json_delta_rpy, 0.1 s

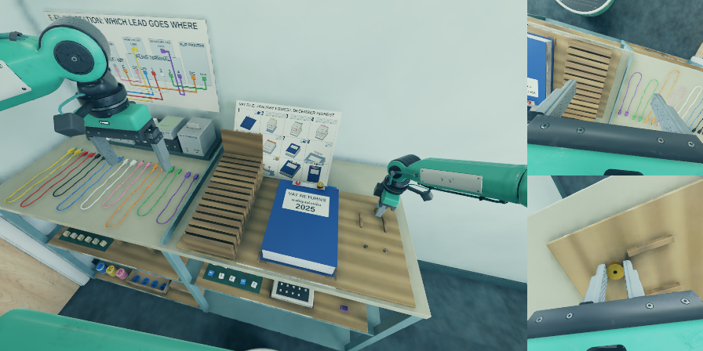R 675 -326 27, 1 0 -100, -96 27 -1, 25. L 435 324 379, 0 0 -100, 0 100 0, 110. Base. Camera 136 13 679, 70 11 -70, 16 -99 0

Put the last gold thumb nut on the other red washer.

{"right": {"position": {"x": 0.4, "y": 1.1, "z": 3.5}, "grip": 0.00}}
